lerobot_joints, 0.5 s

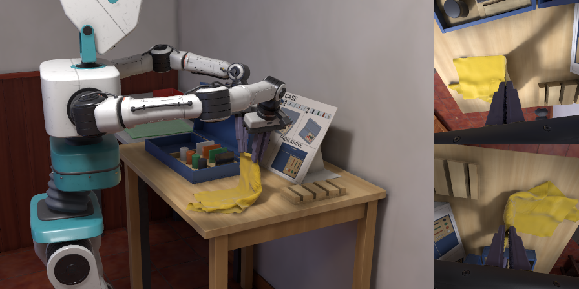R joints 98 23 -100 65 -64 75 -58, 572 -72 148, -3 35 -94, -99 -11 -1, 9. L joints 100 16 -104 64 -62 74 -39, 561 31 145, -4 -30 -95, 99 12 -8, 2. Torso joints 395. Base. Camera -71 -1671 744, 29 91 -31, 95 -30 0
{"right_j1.pos": 97.7, "right_j2.pos": 23.0, "right_j3.pos": -100.0, "right_j4.pos": 65.0, "right_j5.pos": -63.7, "right_j6.pos": 74.8, "right_j7.pos": -58.3, "right_grip.pos": 7, "left_j1.pos": 100.0, "left_j2.pos": 16.3, "left_j3.pos": -104.2, "left_j4.pos": 63.9, "left_j5.pos": -61.9, "left_j6.pos": 73.6, "left_j7.pos": -39.4, "left_grip.pos": 2, "t1.pos": 395.1, "forward.pos": 0.0, "left.pos": 0.0, "turn_left.pos": 0.0}

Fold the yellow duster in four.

{"right_j1.pos": 95.6, "right_j2.pos": 40.1, "right_j3.pos": -103.3, "right_j4.pos": 97.2, "right_j5.pos": -69.8, "right_j6.pos": 59.5, "right_j7.pos": -42.5, "right_grip.pos": 0, "left_j1.pos": 104.0, "left_j2.pos": 21.2, "left_j3.pos": -112.6, "left_j4.pos": 93.3, "left_j5.pos": -72.7, "left_j6.pos": 61.1, "left_j7.pos": -21.4, "left_grip.pos": 1, "t1.pos": 395.1, "forward.pos": 0.0, "left.pos": 0.0, "turn_left.pos": 0.0}
